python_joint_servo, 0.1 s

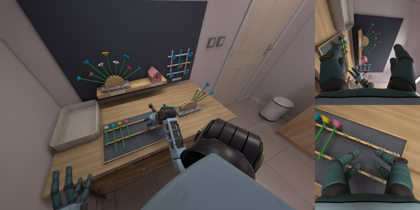R joints -5 -10 30 122 15 -78 61, 457 -360 83, 64 0 -77, -2 -100 -2, 30, tips 18 -23 131, 19 23 131, -19 23 131, -19 -23 131. L joints -31 31 -28 132 -98 -14 -71, 397 71 197, 89 -46 6, -2 8 100, 112, tips 19 66 131, 19 -66 131, -19 -66 131, -19 66 131. Torso joints 747. Base. Head -47 43. Camera 107 -61 652, 50 -53 -69, -73 -68 0
right.servo_j([-0.094, -0.167, 0.519, 2.135, 0.261, -1.369, 1.063])
right.gripper.move(0.030)
right.move_thumb(0.018, -0.023, 0.131)
right.move_index(0.019, 0.023, 0.131)
right.move_middle(-0.019, 0.023, 0.131)
right.move_ring(-0.019, -0.023, 0.131)
left.servo_j([-0.541, 0.544, -0.497, 2.300, -1.708, -0.238, -1.233])
left.gripper.move(0.112)
left.move_thumb(0.019, 0.066, 0.131)
left.move_index(0.019, -0.066, 0.131)
left.move_middle(-0.019, -0.066, 0.131)
left.move_ring(-0.019, 0.066, 0.131)
torso.move(0.747)
base.move(0.000, 0.000, 0.000)
head.move(-0.822, 0.754)

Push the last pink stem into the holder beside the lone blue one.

right.servo_j([0.119, -0.177, 0.433, 1.995, 0.082, -1.604, 1.276])
left.servo_j([-0.540, 0.546, -0.498, 2.299, -1.709, -0.238, -1.230])
head.move(-0.821, 0.754)
